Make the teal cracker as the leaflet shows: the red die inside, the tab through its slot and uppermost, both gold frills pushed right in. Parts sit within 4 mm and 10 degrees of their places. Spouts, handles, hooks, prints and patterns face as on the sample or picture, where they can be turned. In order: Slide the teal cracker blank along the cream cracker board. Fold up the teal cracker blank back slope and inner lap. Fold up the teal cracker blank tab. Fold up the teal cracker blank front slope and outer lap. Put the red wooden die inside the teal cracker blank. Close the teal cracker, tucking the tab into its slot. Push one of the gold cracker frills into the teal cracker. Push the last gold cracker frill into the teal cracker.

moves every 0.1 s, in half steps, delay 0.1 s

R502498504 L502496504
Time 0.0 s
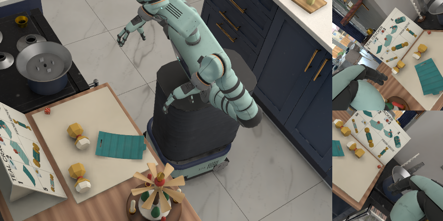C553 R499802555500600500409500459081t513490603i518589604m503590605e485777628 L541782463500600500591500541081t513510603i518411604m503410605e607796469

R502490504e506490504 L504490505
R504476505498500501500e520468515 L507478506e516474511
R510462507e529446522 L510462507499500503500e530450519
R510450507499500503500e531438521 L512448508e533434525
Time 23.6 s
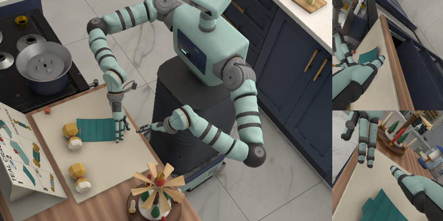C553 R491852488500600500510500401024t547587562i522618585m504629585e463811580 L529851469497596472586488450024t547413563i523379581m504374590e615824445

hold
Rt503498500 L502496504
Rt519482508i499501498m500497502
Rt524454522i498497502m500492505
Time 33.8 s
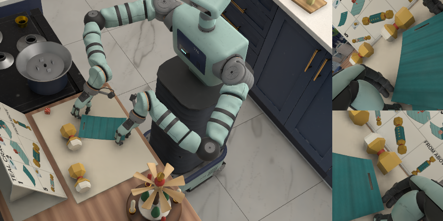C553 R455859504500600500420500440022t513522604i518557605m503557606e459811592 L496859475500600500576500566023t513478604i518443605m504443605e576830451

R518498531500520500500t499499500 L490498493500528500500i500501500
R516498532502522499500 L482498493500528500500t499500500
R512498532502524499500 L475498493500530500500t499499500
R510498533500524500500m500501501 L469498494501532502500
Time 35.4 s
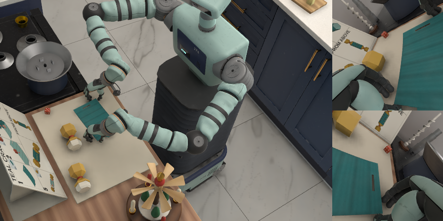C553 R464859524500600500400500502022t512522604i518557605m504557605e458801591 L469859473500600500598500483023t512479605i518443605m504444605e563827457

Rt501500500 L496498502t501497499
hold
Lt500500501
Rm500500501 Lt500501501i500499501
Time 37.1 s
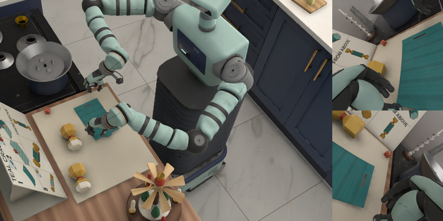C553 R462852531500600506405502468022t513522605i518557605m504556606e456801607 L472852478500600496597499476022t513478605i518443606m504444605e563824456

R489500529512426501500 L534498557486516498500
R489498529512426501500 L534498557485516496500
R491498530511428504500 L534498557486514498500
R490500533510428509500 L533498555487512499500
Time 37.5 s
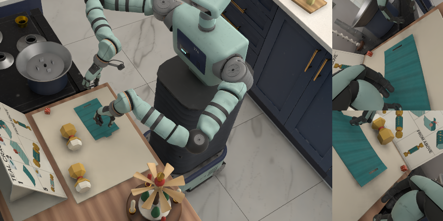C553 R459852538493599514437506423022t513522605i518557605m504556606e457804624 L479852491501599483594493466022t513478605i518443606m504444605e563823455

R490500533509426509500 L528498549488512499500
R490498533509428509500 L525498541490510498500
R491498530508438508500 L522498536493508499500
R494498522507448506500 L517498528496506500500
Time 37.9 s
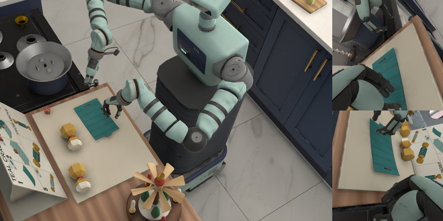C553 R456852545479597512485509401022t513522605i518557605m504556606e461802637 L485852501500597474591490460022t513478605i518443606m504444605e561822456

R496498515504462505500 L513498519496504500500
R498498510503478503500 L509498511
R502498504503490501500 L506498504499502498500
hold
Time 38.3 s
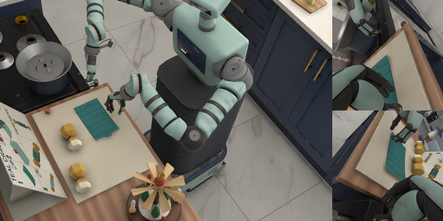C553 R454852548474596509510512401022t513522605i518557605m504556606e462801640 L487852505499596472590488457022t513478605i518443606m504444605e560822457

L504496498500500500500
hold
R503496501 Lt501500500i500499500
Lt517492499i501489501m500493502
Lt536477491i502465495m499474504
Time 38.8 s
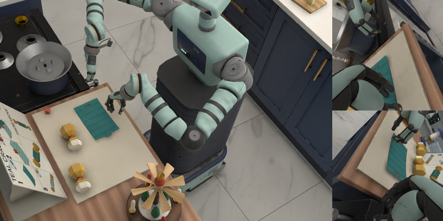C553 R454852548474596509510512401022t513522605i518557605m504556606e462801640 L487852505500596472589488457022t516477605i518441606m504443606e560821457

Lt542461477i504448485m500448496
Lt527450465i503453480m500439482
Lt505454464i503469480m501453477
Lt490469476i501485487
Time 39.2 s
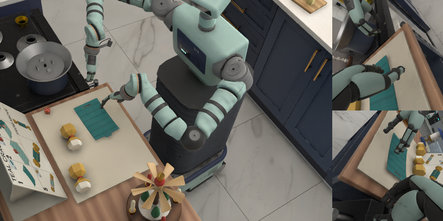C553 R454852548474596509510512401022t513522605i518557605m504556606e462801640 L487852505500596472589488457032t560429574i522387589m503381595e560821457

Lt489485489i501492492m500490491
Lt492495498m500496496
Rt501501500i500501501 Lt495498500
Rt517508499i501513501m500507502
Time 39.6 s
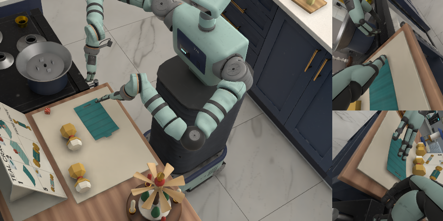C553 R454852548474596509510512401022t513522605i518557605m504556606e462801640 L487852505500596472589488457025t548414563i523380582m504372587e560821457

Rt536524490i502534497m500524503 Lm500501500
Rt542540477i504552484m500550496 Lt500499499m500501500
Rt527550465i504549478m500561483
Rt505546464i502530482m500545482 Lm500496495
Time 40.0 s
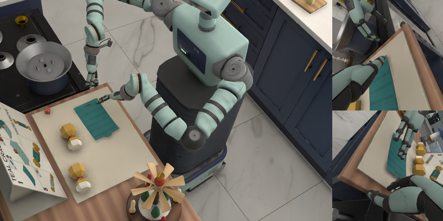C553 R454852548474596509510512401035t558556587i521605595m503602605e462801640 L487852505500596472589488457023t547413563i523380582m504376591e560821457

Rt490531476
Rt491514489i501506494m500508493
Rt491505498i501504495m500506494
R503500501t495502499m500505495 L503498501m500501500
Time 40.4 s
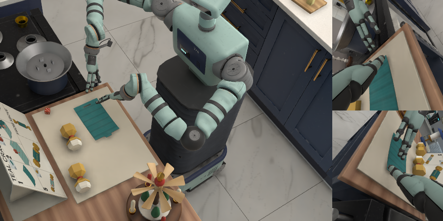C553 R454852548474596509510512401024t550586563i522619583m503626589e462801640 L487852505500596472589488457023t547413562i523380582m504374589e560821457

R503512501 L503504501m500498497
R504522498t499501500m500502497 L502510499m500501500
R505530496m500502497 L504514498m500496495
R508532492 L504518498m500496495
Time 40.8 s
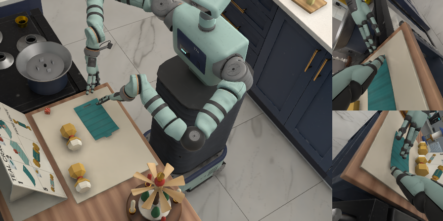C553 R454858548474596509510512401024t547587563i523620581m503628587e462804639 L487855504500596472589488457022t547413562i523380582m504376591e561823457

R511524491m500501498 L504518500
R512510488 L504514500
R511502486 L504512498
R510500489m501502498 L502510499
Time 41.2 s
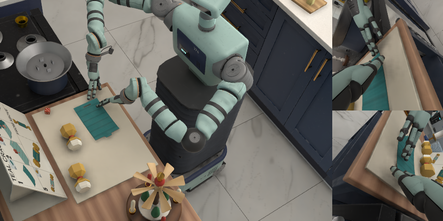C553 R456861545474596509510512401024t547587563i523620581m503627588e461807637 L487859504500596472589488457023t547413562i523380582m504374589e562826457

R509500491 L503508501
R507498495m501502497 L503508501
R505498496i500499501m501501498 L503506501
Rm501501498 L503506501m500497496
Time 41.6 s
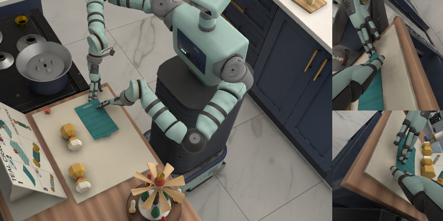C553 R457862544474596509510512401024t547587563i522619582m503629586e460808635 L487861504499596472590488457023t547413562i523380582m503374589e562827458

R504498498i500500501 L502508499m501497496
R505496496 L502510499m501497496
R505494496i500501499 Lm502498496
R506490493i501502498m502502496
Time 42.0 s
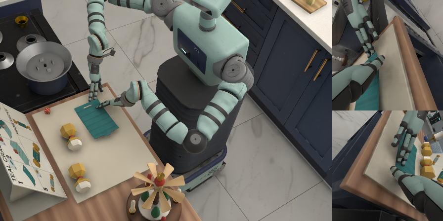C553 R458861544474596509510512401023t547587563i521618584m503627588e460808635 L487862505498596472590490457025t547413562i522379581m502371586e563829458

R506488493i501502498m502502495 Lm503499497
R508486492i502503497 Lm504499497
R509484490m501503494 Lm504499496
R510486487i502502498m501503494
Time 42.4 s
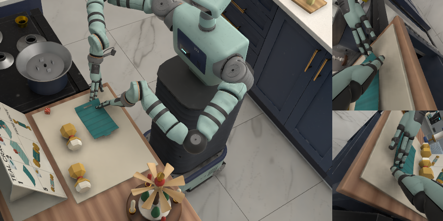C553 R459859542474596509510512401024t547587563i522620583m504628585e460807633 L487862504498596473590490457026t547413562i522379581m503370585e563829458

R512488484i501502497m501505492 L502502499i500501501m503501499
R514492483i500500499m501501497 Li500502502m503499496
R511496486m500501500 Lm502501498
R509500491i499500500m500500502 Li501502503m501501500
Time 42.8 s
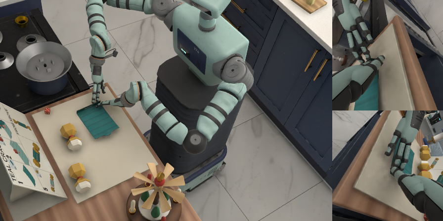C553 R461858539474596509510512401025t547587563i523619584m505630581e459808630 L487862504498596472590489457026t547413562i522378580m506370581e563829458

Ri499500500m500500502 Lm499501503
Rm500499502 Li501503504m498501504
R499496503 Li501502502m498501503
R495496509i500500499m500499502 Lm498501503
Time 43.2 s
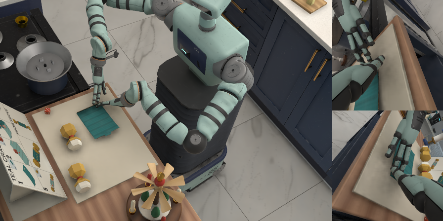C553 R461858538474596509510512401024t547587563i522618585m504630583e459808629 L487862504498596473590489457026t547413562i522378580m505370583e563829458

R494496511
R492498512i500500499m500499502 L500500500i501503504e496506506
R492502512i501504495 L498494501i501504504m499502503
R494506511 L496486502m499502504
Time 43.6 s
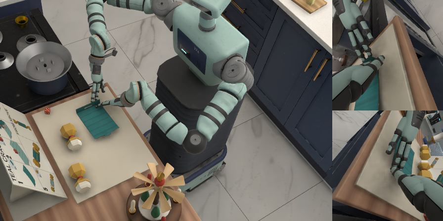C553 R459858541474596509510512401023t547587563i522616587m504629585e459807632 L487862505498596472589489457025t547413562i522380582m504370585e563829458

R495508509 L498482501i501502502m499502503
R498508505 L503480497m500501501
R503506501 L515486485i500498498m501500499
R505504498 L524494476m501500500
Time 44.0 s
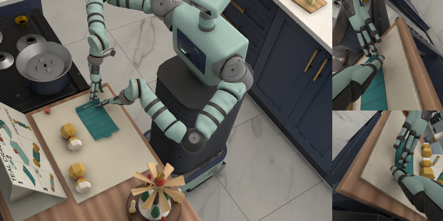C553 R458861542474596509510512401024t547587563i522618584m504629585e460808633 L487859503499596472589488457023t547413562i523381583m503374589e563827457

L524498476m501501500
L518498481
hold
Ri500503496 Lm500495494
